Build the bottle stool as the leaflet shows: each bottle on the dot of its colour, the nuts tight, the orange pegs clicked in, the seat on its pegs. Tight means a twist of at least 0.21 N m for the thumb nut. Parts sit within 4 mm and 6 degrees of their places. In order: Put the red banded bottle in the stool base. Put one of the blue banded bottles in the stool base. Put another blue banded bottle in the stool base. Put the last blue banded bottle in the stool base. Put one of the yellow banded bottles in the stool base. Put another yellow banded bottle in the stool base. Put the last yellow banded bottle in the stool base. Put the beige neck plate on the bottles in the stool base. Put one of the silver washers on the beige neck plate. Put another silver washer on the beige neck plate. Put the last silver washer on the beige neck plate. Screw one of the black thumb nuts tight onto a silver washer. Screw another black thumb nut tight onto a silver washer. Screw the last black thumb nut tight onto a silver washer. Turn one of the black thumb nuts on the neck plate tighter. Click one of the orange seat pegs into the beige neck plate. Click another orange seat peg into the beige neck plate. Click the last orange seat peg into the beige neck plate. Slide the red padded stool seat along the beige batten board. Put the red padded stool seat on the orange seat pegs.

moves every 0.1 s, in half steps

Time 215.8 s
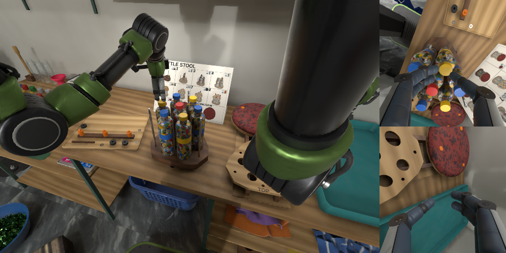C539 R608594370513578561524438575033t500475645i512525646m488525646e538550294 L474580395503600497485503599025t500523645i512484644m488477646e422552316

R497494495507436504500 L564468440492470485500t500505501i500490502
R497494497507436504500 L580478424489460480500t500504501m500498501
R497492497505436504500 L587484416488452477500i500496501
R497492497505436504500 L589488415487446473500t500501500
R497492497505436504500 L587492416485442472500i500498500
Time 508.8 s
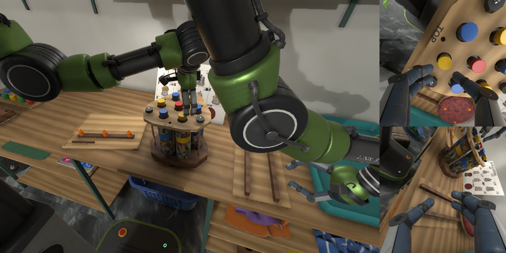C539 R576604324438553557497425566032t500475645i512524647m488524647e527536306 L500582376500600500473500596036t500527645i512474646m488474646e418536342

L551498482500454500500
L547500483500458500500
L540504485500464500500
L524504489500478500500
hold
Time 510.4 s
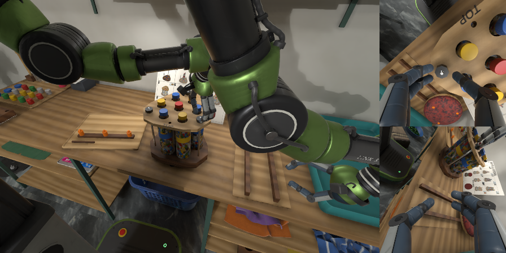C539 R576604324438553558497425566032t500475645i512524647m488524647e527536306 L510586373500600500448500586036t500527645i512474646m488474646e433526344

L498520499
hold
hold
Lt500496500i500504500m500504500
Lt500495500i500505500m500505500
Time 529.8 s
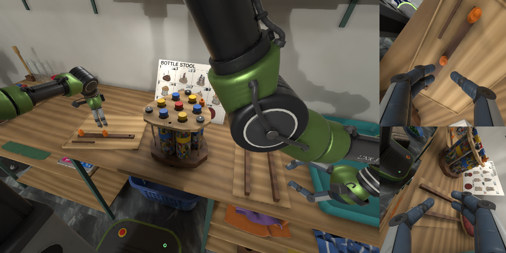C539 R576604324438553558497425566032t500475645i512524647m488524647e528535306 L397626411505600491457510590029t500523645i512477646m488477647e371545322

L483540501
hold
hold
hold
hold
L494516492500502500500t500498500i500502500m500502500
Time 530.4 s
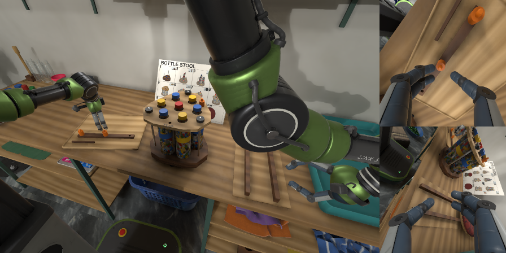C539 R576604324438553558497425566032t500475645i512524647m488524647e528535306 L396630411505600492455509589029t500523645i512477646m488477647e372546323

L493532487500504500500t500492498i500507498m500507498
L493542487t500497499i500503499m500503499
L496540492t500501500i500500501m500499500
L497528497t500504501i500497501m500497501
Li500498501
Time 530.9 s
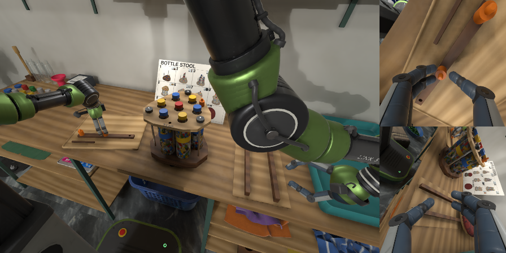C539 R576604324438553558497425566032t500475645i512524647m488524647e528535306 L395637409504600492457509590024t500521645i512480646m488480646e372546324

Lt500501501
Lt500497501i500504500m500504500
Li500505500m500505500
Lt500495500i500505500m500505500
Lt500494500i500505500m500505500
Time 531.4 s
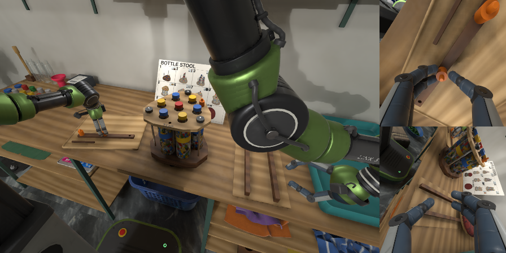C539 R576604324438553558497425566032t500475645i512524647m488524647e528535306 L395638409504600492457509590019t500519646i512483647m488483647e372546324

Lt500494500i500505500m500505500
Lt500500499i500505500m500500499
L498498499t500501499i500505500m500500499
L498490499t500491497i500505498m500507498
L498482499t500478491i500512494m500516494
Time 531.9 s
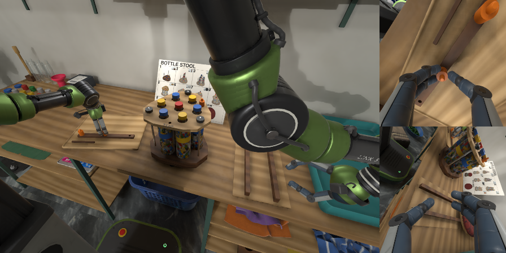C539 R576604324438553558497425566032t500475645i512524647m488524647e528535306 L395637409504600492457509590014t500517645i512488647m488484647e372546324

L498472499t500473487i500516492m500521492
L499468497t500476488m500522491
L498462499t500478489i500516492
L498460499
L498470499
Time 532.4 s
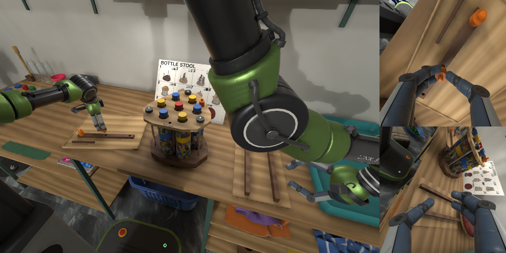C539 R576604324438553558497425566032t500475645i512524647m488524647e528535306 L395630409504600492457509590010t500513644i512489646m488484647e371545321

hold
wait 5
L498500499
hold
hold
L511482493500506500500
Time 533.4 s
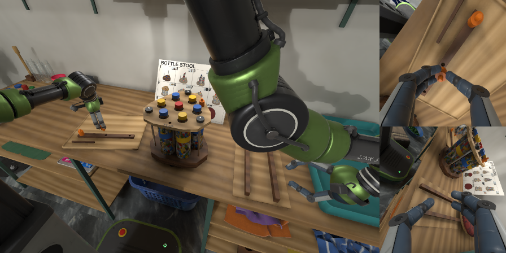C539 R576604324438553558497425566032t500475645i512524647m488524647e528535306 L395628409504600492457509590010t500513644i512489646m488484647e371545321

L525460487500512500500
L544434478500518500500
L558416474500524500500
L566404468500528500500t500477489i500518492m500524489
L571400467498528499500t500475486i500520490m500527487
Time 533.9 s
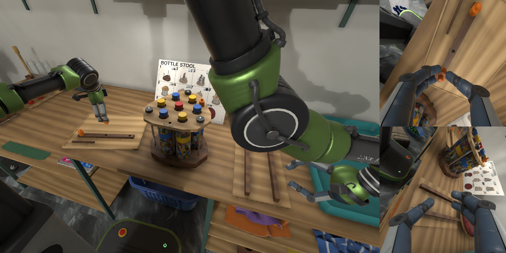C539 R576604324438553558497425566032t500475645i512524647m488524647e528535306 L407612404502600492472508596009t500513644i512489646m488484647e367545318

L571396467499530497500t500472484i500522489m500529486
L573396468499530497500t500471483i500523488m500530485
L573396466498530499500
L573396466498530499500
L576398465498530499500
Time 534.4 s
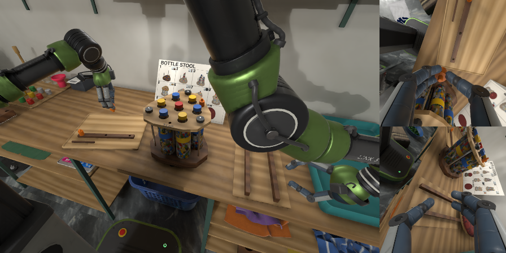C539 R576604324438553557497425566032t500475645i512524647m488524647e528535306 L423589397500600492494508599009t500513644i512489646m488484647e365545322

L580404464498530499500
L590416461499532497500
L600430455499532497500
L607450451498532499500
L612468449500532500500
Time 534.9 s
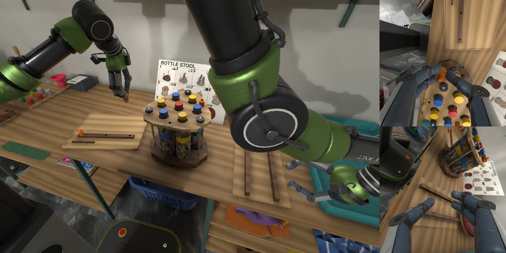C539 R576604324438553557497425566032t500475645i512524647m488524647e528535306 L444574388498600492518509598009t500513644i512489646m488484647e372546331

L617484448500532500500
L619492447499530497500
L619496447499530497500
L617498446499530497500
L610500450499528497500
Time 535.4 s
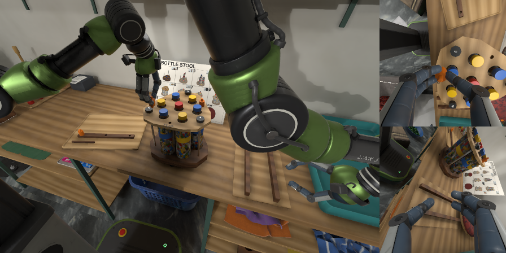C539 R576604324438553557497425566032t500475645i512524647m488524647e528535306 L471573377496600492541509591009t500513644i512489646m488484647e387546338

L596502454499524497500
L573514466499518497500
L549528476501512498500
L526540485
L511544493t500472484m500531484
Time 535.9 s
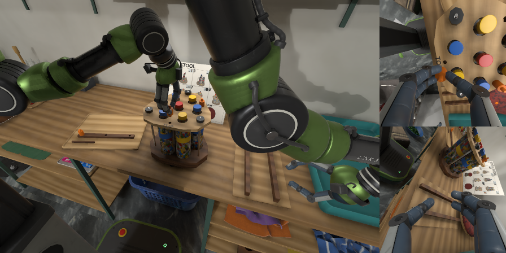C539 R576604324438553557497425566032t500475645i512524647m488524647e527536306 L484578370496600493550509586009t500513644i512489646m488484647e397544339

L501534496t500477488i500519490m500527487
L496518499500502500500t500481491i500516492m500524489
L496504499
hold
hold
hold
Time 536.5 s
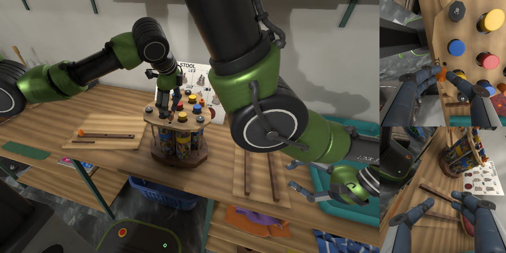C539 R576604324438553558497425566032t500475645i512524647m488524647e527535306 L484581370496600492551509586009t500513644i512489646m488484647e396544339

hold
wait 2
L494510505
L490520512
L488524511
L492522506
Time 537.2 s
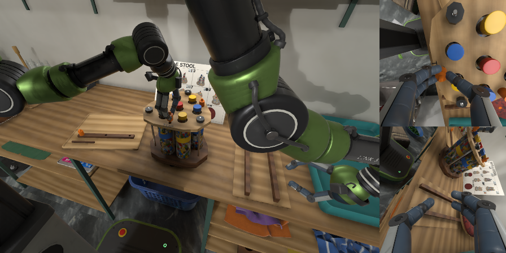C539 R576604324438553558497425566032t500475645i512524647m488524647e527536306 L483584372496600492551509586009t500513644i512489646m488484647e395544339

L496522501
L496522499
L496520499
L496522499t500477489i500518491m500526487
L496520499t500474487i500520490m500529486
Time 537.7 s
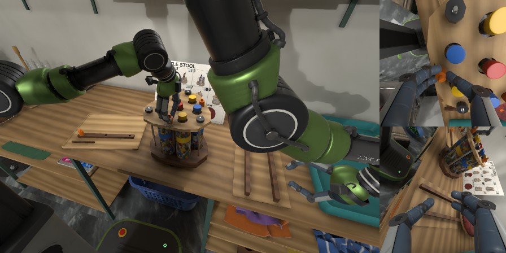C539 R576604324438553558497425566032t500475645i512524647m488524647e527535306 L483588372496600493551509586009t500513644i512490645m488484646e394544339

L496516499t500472485i500523488m500531484
hold
hold
L497502497
L497496497
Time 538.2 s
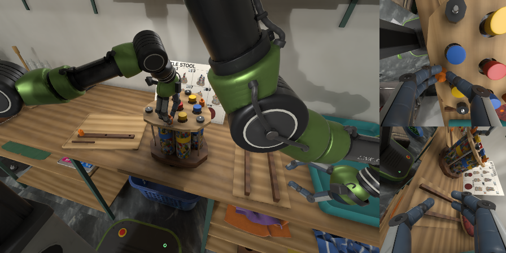C539 R576604324438553558497425566032t500475645i512524647m488524647e528535306 L483588372496600493551509586009t500513644i512490645m488484646e394545339

L499494497
hold
Lt500477489i500519491m500527487
Lt500478490i500518492
Lt500475487i500520490m500529485
Lt500471484i500522488m500531483
L498498499
L498500499t500478489i500517492m500524489
Lt500492497i500506498m500509497
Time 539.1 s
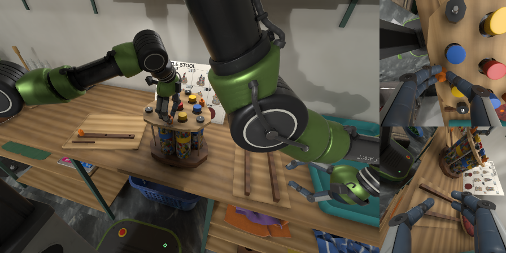C539 R576604324438553558497425566032t500475645i512524647m488524647e527535306 L483588372496600493551509586009t500513644i512490645m488484646e394545339

Lt500501500i500499500m500499500
Lt500502500i500498500m500498500
Lt500503500i500497500m500497500
Lt500504500i500497500m500497500
Lt500506500i500492500m500496499
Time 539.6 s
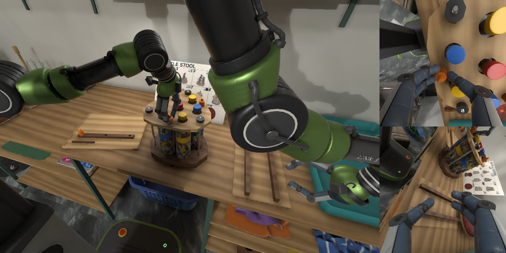C539 R576604324438553557497425566032t500475645i512524647m488524647e527535306 L483588372496600492551509586017t500517645i512486646m488480647e394545339

Li500491500
Lt500503501m500499500
Li500498500m500501500
L496496499t500502500i500498500m500499500
L494476498t500502500m500499500
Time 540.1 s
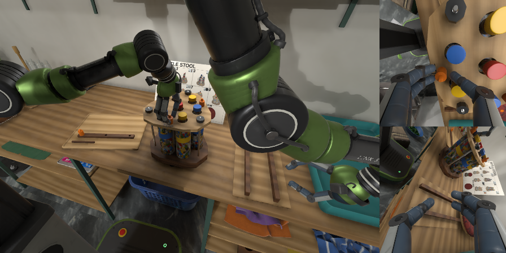C539 R576604324438553558497425566032t500475645i512524647m488524647e527536306 L483588372496600493551509586027t500522646i512478646m488478646e394545339

L492456500500498500500
L480446504500494500500
L462452509500488500500
L433470519500480500500
L406484527500472500500
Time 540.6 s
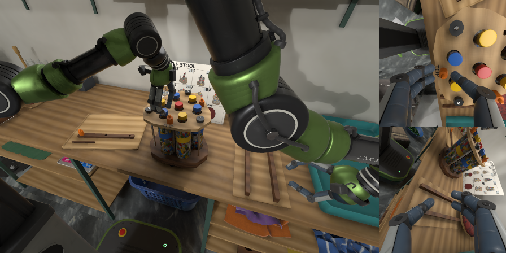C539 R576604324438553558497425566032t500475645i512524647m488524647e527535306 L478579374496600492545509589029t500524645i512477646m488477646e391545339

L384494537500466500500
L372498540500462500500
L368502541500462500500
L366506540500460500500
L366514540499460502500
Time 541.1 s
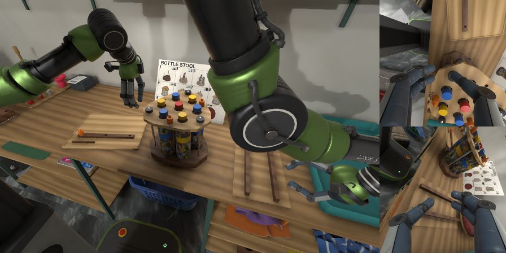C539 R576604324438553558497425566032t500475645i512524647m488524647e528535306 L451579383500600491519509598029t500524645i512477646m488477646e374546333

L369524539499458502500
L373538538501458503500
L376550537501460503500
L380562536501460503500
L382568535502460501500
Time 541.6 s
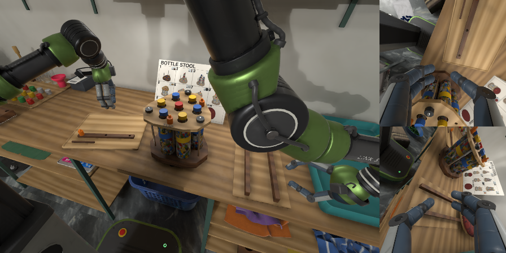C539 R576604324438553558497425566032t500475645i512524647m488524647e528535306 L424587392502600490488510599029t500524645i512477646m488477646e363544321

L384574535502460501500
L386576536502460501500
L387576534501460503500
L387576534501460503500
L386576536501458503500
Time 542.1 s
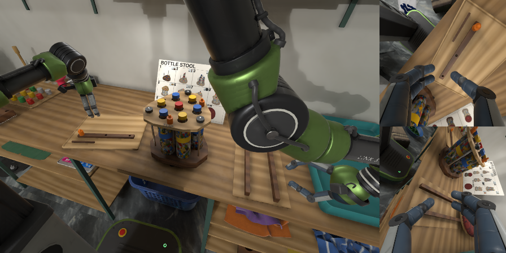C539 R576604324438553558497425566032t500475645i512524647m488524647e528535306 L399603400504600491459510591029t500524645i512477646m488477646e365543312

L386578536502458501500
L386576536502460501500
L386576536501460503500
L393572534501464503500
L405568531501468503500
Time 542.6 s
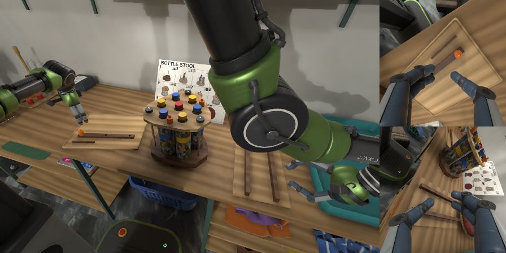C539 R576604324438553558497425566032t500475645i512524647m488524647e528535306 L375620408507600493433510574029t500524645i512477646m488477646e374544315

L430562522501476503500
L456552514501486503500
L479536506
L491516501500498500500
hold
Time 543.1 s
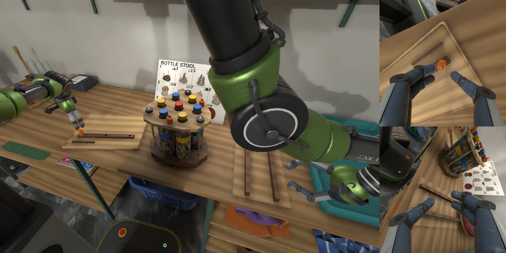C539 R576604324438553557497425566032t500475645i512524647m488524647e528535306 L366630411507600494425509566029t500524645i512477646m488477646e377545321

L498500499
hold
hold
L498516493502502501500t500498499i500501500m500501500
L499534489502504501500t500490497i500507498m500507498
L500544487500504500500t500497499i500502500m500502500
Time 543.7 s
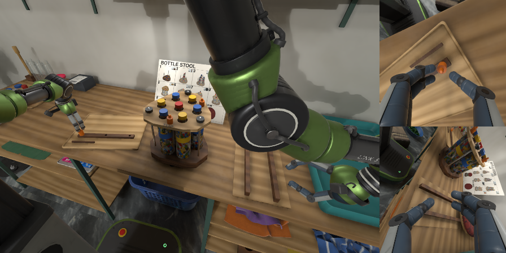C539 R576604324438553558497425566032t500475645i512524647m488524647e528535306 L366633410507600494426509567021t500519644i512480645m488480646e377545321

L498542493t500490497i500508498m500508498
L497528497t500504502i500498501m500498501
Li500498501
Lt500507503m500496502
L498502499t500498501i500502501m500503501
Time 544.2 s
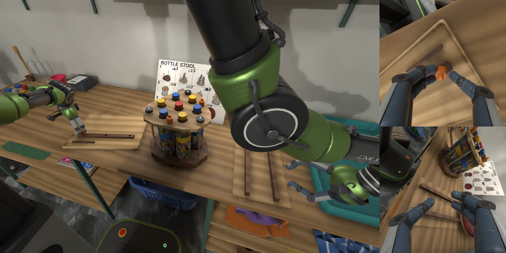C539 R576604324438553557497425566032t500475645i512524647m488524647e528535306 L366638410507600494426509567025t500522646i512479646m488479647e377546322

L498500499t500495500i500504500
Lt500494499m500506499
Lt500494500i500505500m500506500
Lt500495500i500504500m500506500
Lt500501500i500504500m500500499
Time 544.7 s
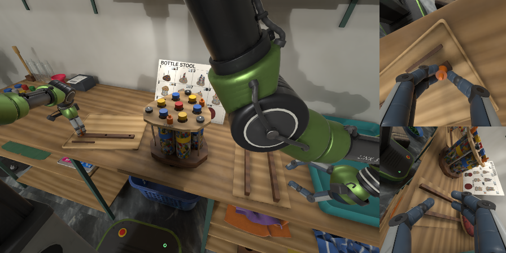C539 R576604324438553558497425566032t500475645i512524647m488524647e528535306 L366638410507600494426509567014t500516646i512484647m488485648e377546322

Lt500493497i500505498m500506497
Lt500480490i500514494m500516493
Lt500469482i500522489m500524489
Lt500468480i500524488m500526487
L498498499t500470481
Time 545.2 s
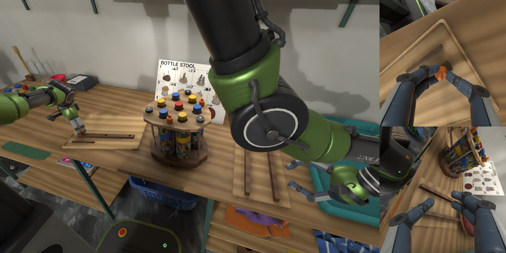C539 R576604324438553558497425566032t500475645i512524647m488524647e528535306 L366638410507600494426509567010t500513644i512485646m488486646e377546322

L498490499t500471483i500525488m500526487
L499482497
L499474497
L498468499
L498462499
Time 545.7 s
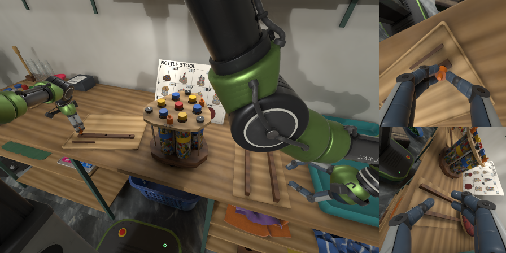C539 R576604324438553558497425566032t500475645i512524647m488524647e528535306 L366633410507600494426509567010t500513644i512485646m488486646e377545321

L496460499
L496472499
L496484499
hold
hold
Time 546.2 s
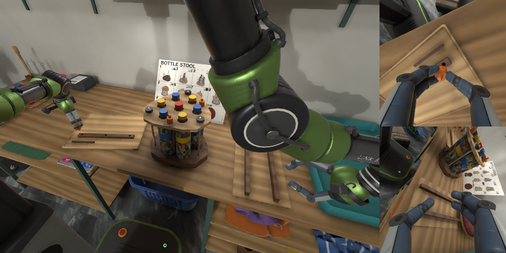C539 R576604324438553558497425566032t500475645i512524647m488524647e528535306 L366628410507600494426509567010t500512644i512485646m488486646e377545319

L498500499
L503498499500502500500
L517486499500506500500
L538468499500512500500
L565448501500518500500
L586432499500524500500
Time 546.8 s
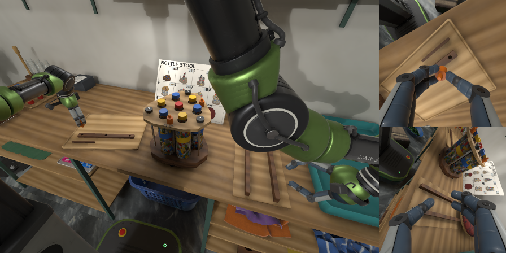C539 R576604324438553558497425566032t500475645i512524647m488524647e528535306 L374622410506600493432509573010t500512644i512485646m488486646e375545317

L599422499501530498500t500472484i500526487
L602418500501532498500
L604416501499532497500
L606414501499532497500
L606414501499532497500
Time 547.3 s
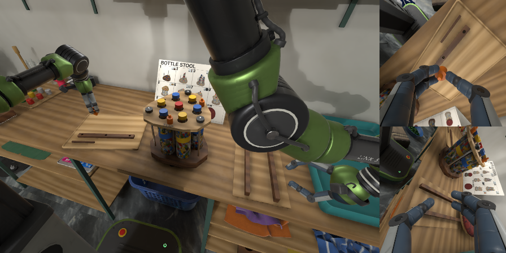C539 R576604324438553558497425566032t500475645i512524647m488524647e528535306 L397604410504600493451508587010t500513644i512485646m488486646e370545318

L607416500499532497500
L607416500499532497500
L607416500499532497500
L606414501499532497500
L606416501498532499500
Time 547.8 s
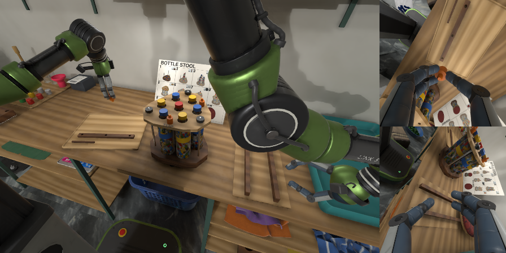C539 R576604324438553557497425566032t500475645i512524647m488524647e528535306 L420586410502600492473509596010t500513644i512485646m488486646e372546329

L611424501498532499500
L617434501501532498500
L623448500501532498500
L628460500501532498500
L630476498498532499500
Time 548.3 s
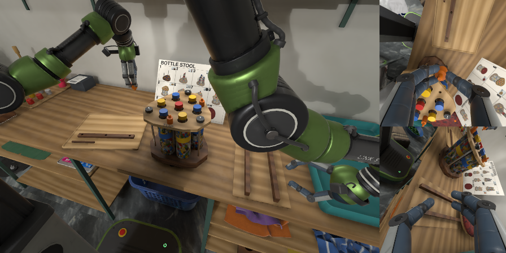C539 R576604324438553557497425566032t500475645i512524647m488524647e528535306 L447573411500600491497508600010t500513644i512485646m488486646e385546342

L630486498499532497500
L626494499501530498500
L613500499501526498500t500473485i500526486m500527487
L588512500501520498500
L559526499501514498500
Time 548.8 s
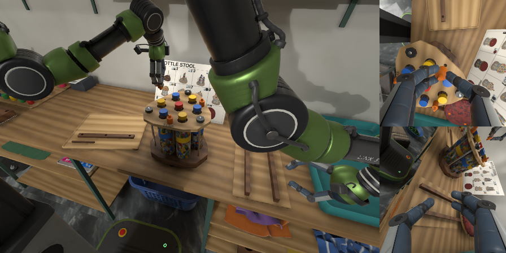C539 R576604324438553557497425566032t500475645i512524647m488524647e527535306 L473574411498600491518509598010t500513644i512486646m488486646e401541351

L532540499501508498500
L513546498
L501534498
L497518497
hold
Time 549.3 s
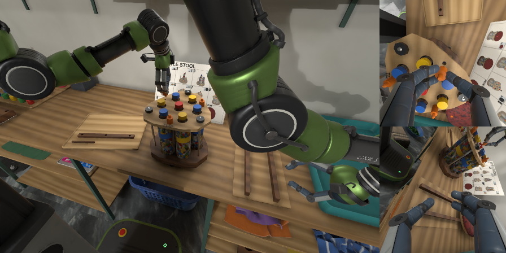C539 R576604324438553558497425566032t500475645i512524647m488524647e527536306 L476581411498600491520509598010t500513644i512486646m488486646e402541351

hold
hold
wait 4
L491508501
L486518504
L484524504
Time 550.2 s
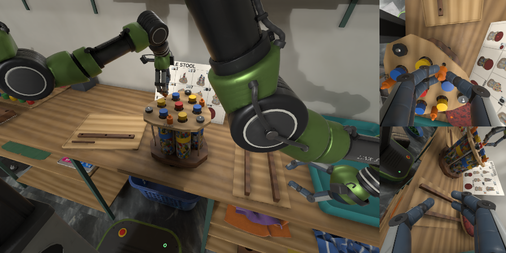C539 R576604324438553558497425566032t500475645i512524647m488524647e527536306 L475583411498600491520509598010t500513644i512486646m488486646e401541351

L489522503
L494520500
L496520499
L498520499
L498522499
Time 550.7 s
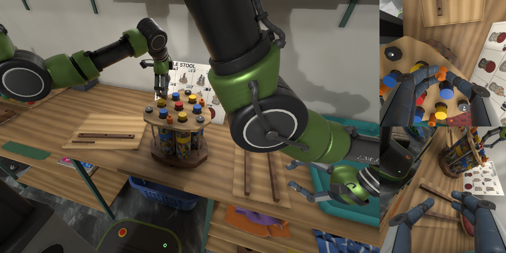C539 R576604324438553558497425566032t500475645i512524647m488524647e527535306 L474587411499600491520509598010t500513644i512486646m488486646e400542351

hold
L496516499
L496510499
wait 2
L496502499t500473486i500527486m500526486
L496494499
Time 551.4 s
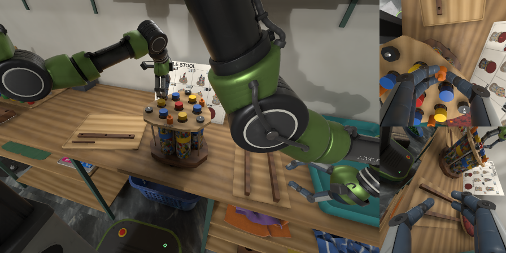C539 R576604324438553558497425566032t500475645i512524647m488524647e528535306 L474588412499600491520509598010t500513644i512486645m488486646e400542351

L496494499
L496494499
hold
hold
R496502520499508496500t500492500i500508500m500508500 L496496499
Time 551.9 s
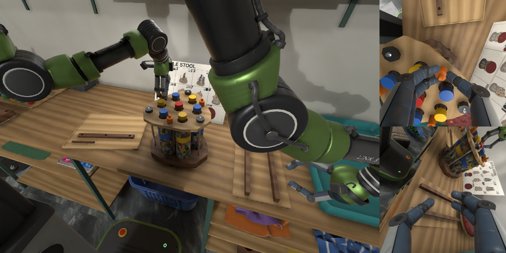C539 R576604324438553557497425566032t500475645i512524647m488524647e527536306 L474588411498600491520509598010t500513644i512486645m488487646e400542350

R498508546501516490500t500483500i500516500m500517500 L496498499t500478490i500520491m500520491
R499516577500526485500t500478500i500521500m500522500 Lt500492497i500507497m500507497
R501522599499532483500 L496500499t500501500i500499500m500499500
R501526613500534481500 Lt500502500i500498500m500498500
R501526620500536481500 Lt500503500i500497500m500497500
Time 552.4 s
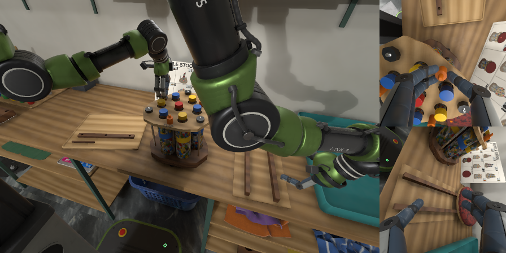C539 R577608341455559567501426567075t500453646i512545647m488545647e519539310 L474588412499600492520509598014t500516645i512484646m488484646e400542350

R502526622501536482500 Lt500503500i500497500m500497500
R502528622501536482500 Lt500503500i500497500
R502528622502534480500 Li500499500m500498500
R502528622502536480500 L499494497m500499500
R501528624500536479500 L499476497t500502500i500499500m500498500
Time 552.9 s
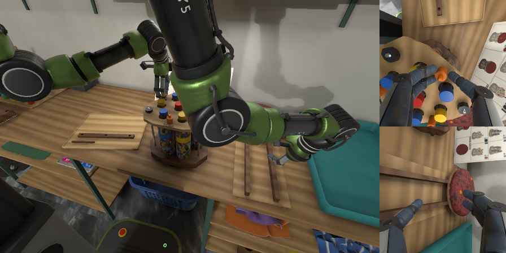C539 R579615368482564575508425566077t500452645i512546647m488546647e510542315 L474588412498600491520509598021t500519645i512481646m488481646e400542350

R503526625500536479500 L497456497
R503526620500536481500 L489444495498500499500t500502500
R501526613501534482500 L478442489496498499500m500499500
R500520594501530484500 L458452481493496496500i500499500
R499514571502524486500 L439464468489492495500t500501501i500499501
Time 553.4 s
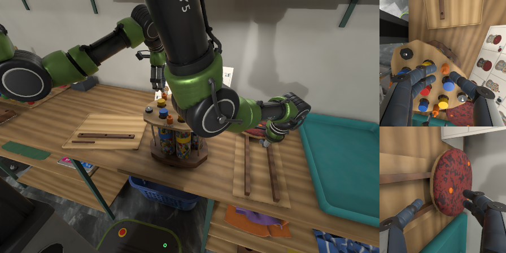C539 R581622394511565575514424564077t500452645i512546647m488546647e507542322 L471578410500599490519510598024t500521645i512480646m488479646e399542350

R498506541501516490500 L415478457482486490500
L400492450476482488500
L391510447473478487500
L391526445471478487500
L395542447471478487500
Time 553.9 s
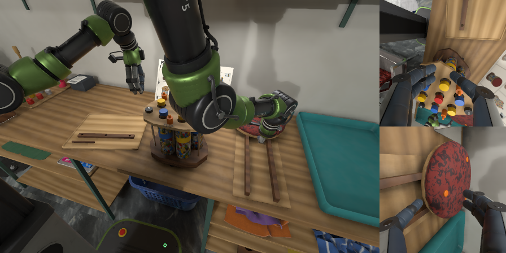C539 R581622399519564574516423562077t500452645i512546647m488546647e506542323 L450577400511596474507525596026t500522646i512479647m488479646e383546341

L400552450473480487500
L407560455476482488500
L415560457480486490500
L432552464487490494500
L448538471493494496500
